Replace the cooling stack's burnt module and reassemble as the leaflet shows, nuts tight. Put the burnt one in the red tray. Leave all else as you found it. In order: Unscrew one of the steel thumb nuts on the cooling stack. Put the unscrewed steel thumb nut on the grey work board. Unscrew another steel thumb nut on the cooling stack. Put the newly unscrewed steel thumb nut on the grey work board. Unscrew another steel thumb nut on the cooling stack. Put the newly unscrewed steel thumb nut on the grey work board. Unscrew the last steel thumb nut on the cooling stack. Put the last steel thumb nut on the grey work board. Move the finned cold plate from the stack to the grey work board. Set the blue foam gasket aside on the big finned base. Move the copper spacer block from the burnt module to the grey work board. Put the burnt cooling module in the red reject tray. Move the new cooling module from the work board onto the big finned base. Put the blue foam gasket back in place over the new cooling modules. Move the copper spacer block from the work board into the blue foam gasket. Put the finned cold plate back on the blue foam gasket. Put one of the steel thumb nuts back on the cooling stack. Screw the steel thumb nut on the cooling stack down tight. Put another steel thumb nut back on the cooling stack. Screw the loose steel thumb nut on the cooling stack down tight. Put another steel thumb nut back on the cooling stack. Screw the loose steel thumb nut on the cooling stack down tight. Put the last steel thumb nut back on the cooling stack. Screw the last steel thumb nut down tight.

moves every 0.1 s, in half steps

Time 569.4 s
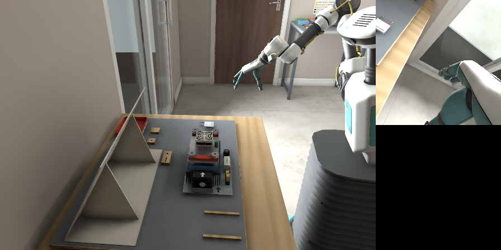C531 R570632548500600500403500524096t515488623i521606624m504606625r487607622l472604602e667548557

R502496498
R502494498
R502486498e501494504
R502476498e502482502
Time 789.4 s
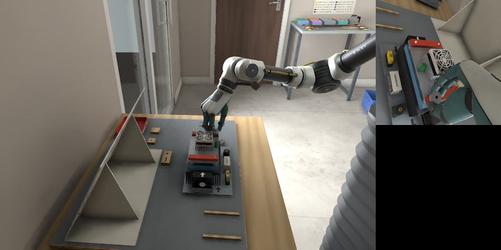C531 R523629451500600500425500434016t516531624i523562625m506562625r490541557l479541552e619591474

hold
hold
R500496498500502500500t499507498i500497499m500497499
R500496498500510500500t500501500i500499500m500499500
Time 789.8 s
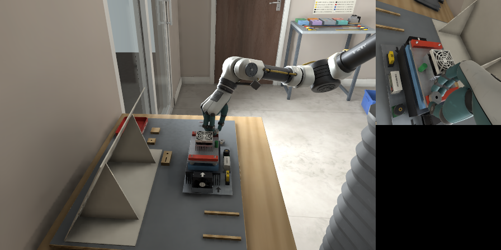C531 R523629451500600500425500434016t515531624i523562625m506562625r490542556l478542551e619591474

R500496498500542500500t500498500i500502500m500502500l500499501
R500498498500576500500t500498500i500503500
R502498498500596500500
R502498498502604500500m500501500
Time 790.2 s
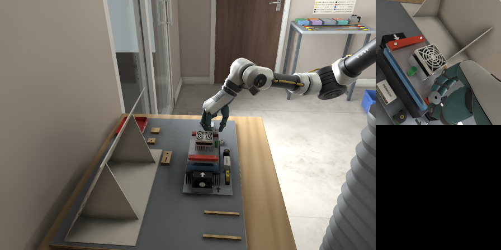C531 R523629451500600499403500474021t515529624i524564625m506564625r490542556l478541552e624597468

R502498498502606500500i500499500r500499500
R501498496502608500500i500499500m500501500r500499502l501500502
R501498496502608500500m500501500
R501498496502608498500
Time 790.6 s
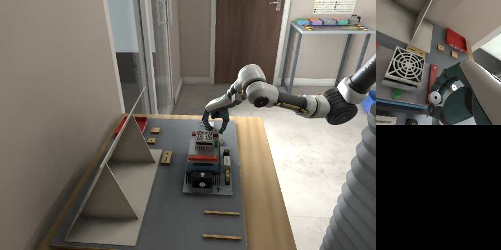C531 R523629451499600499408500540021t515528624i524564625m506565625r490541557l478541553e621608444

R502498498502608498500r500500501
R500498498502608498500r500500501
R500498498502606498500
R502498498502604498500
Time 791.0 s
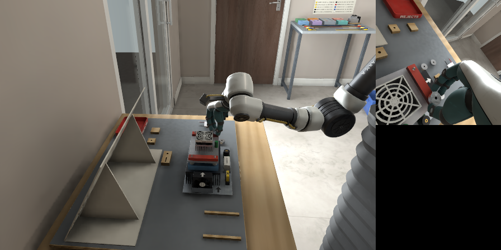C531 R523629451499600499470501595021t515528624i524564625m506566625r490541559l479541554e608605427

R504496497502574498500
hold
R504496497502506498500
hold
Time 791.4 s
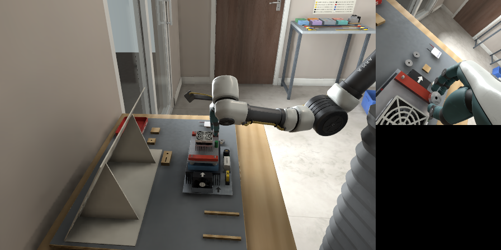C531 R523629451500600500503500600022t515528624i524564625m506566625r490541559l479541554e601601423

hold
R502498500500498500500t500503500i500499501m500497500r500499507l500498506
R502498500500496500500t500505500i500497501m500495500
R502498500500496500500i500496500
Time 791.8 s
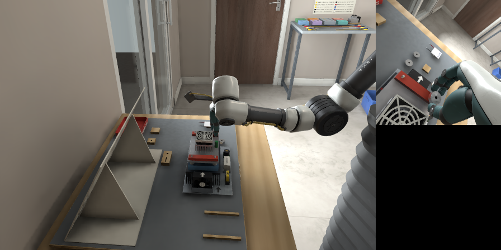C531 R523629451500600500501500600019t515529624i524563626m506563625r490540564l478539558e601601423

R502498500500490500500t500502500i500499500m500500499
R502498500500454500500t501507498i499498499m500498499r500500499l501501499
R502498500498418500500t501513496i499496498m500496498r500500497l501500497
R504496499500400500500t501515495i499494498m500495498
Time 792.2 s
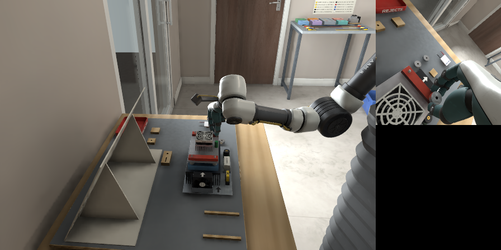C531 R523629451501600499471501596017t516530624i523562625m506562625r490540565l479539558e607605426

R504496499500394502500t500515496i499493498m500494498r500500497l501500497
R502496500500394502500r500500497
R502496500500392502500l501500498
R502496500498394500500t498514496i499493498r500500497l500500498
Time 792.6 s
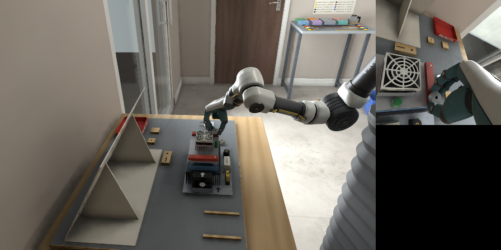C531 R523629451500600500413500549015t517531624i523562625m506561625r490540561l480539555e620608443

R502496500498394500500
R502496498498394500500r500500497l500500498
R502496498498396500500
R502496498498398500500r500501498l500501498
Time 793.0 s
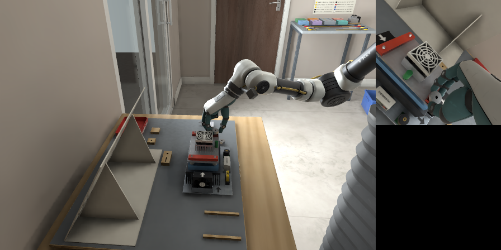C531 R523629451501600501403501476015t516532624i524562625m507562625r491540558l479539553e623598467

R500496498498404500500
R500496498498434502500
Rr499501499l500501499
R502496498498494500500
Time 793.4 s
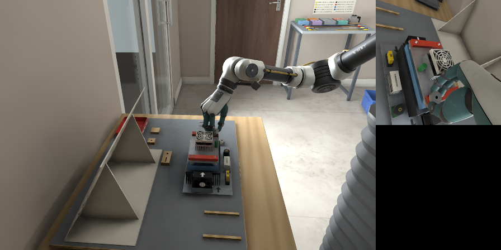C531 R523629451500600501425500434015t516532624i524562625m507562625r490541557l479540552e619591474

hold
Rr500502499l500501500
Rt499511496i499494498m500495498r500501500
Rt499505498i500498499m500498499
R500496498500506500500t500499500i500501500m500501500r500499500l500499500
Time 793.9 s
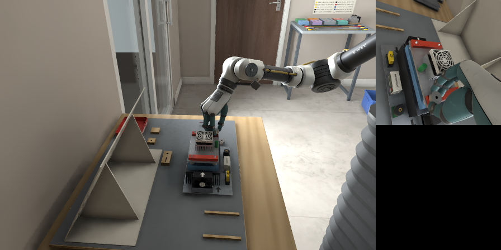C531 R523629451500600500425500434016t516531624i524562625m507562625r490542556l478542551e619591474

R500496498500534500500t500497500i500503500m500503500r500499500
R502498498500570500500t500497500i500503500m500504500
R504498497500594500500m500503500
R502496498502604500500m500501500
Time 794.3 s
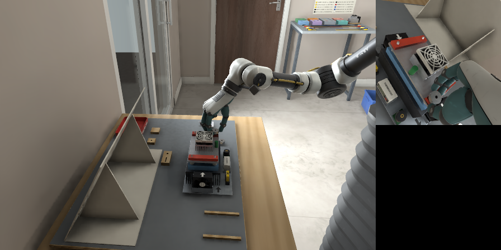C531 R523629451500600499404500471022t516528624i524565625m507566625r490541556l478541551e624597469

R499496496502606500500r500499502l501499502
R499498496502606500500r500499506l501499505
R500500498502608500500t499500500r500499505
R502498498502608498500m500501500
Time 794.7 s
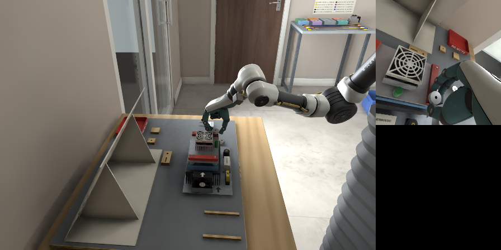C531 R523629451500600499411500545023t516528624i524565625m507565625r490540561l479540555e621607445

R502498498502608498500r500500502l500500502
R502496498502608498500r500500502
R501496496504608497500r500500502l500500502
R501496496504606497500r500500502l500500502
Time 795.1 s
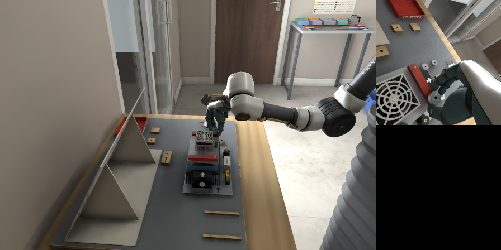C531 R523629451500600499467501595023t515527624i524565625m507566625r490540564l478540557e608605427

R502496498502580500500r500500502
R502496498502540500500
Rl501500501
hold
